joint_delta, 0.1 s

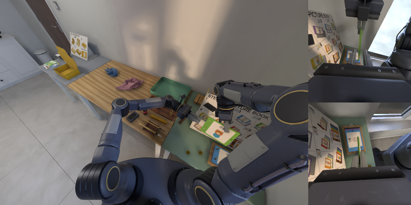R joints -28 19 -41 106 -29 85 122, 311 -356 1018, -48 -30 -83, -79 56 26, 3. L joints 5 92 60 71 4 59 -86, 383 -238 976, -60 -80 -3, -78 57 26, 20. Torso joints 509. Base. Head 4 50. Camera 50 4 1518, 64 5 -77, 7 -100 0

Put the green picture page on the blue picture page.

R502502499504504497506497 B500500500
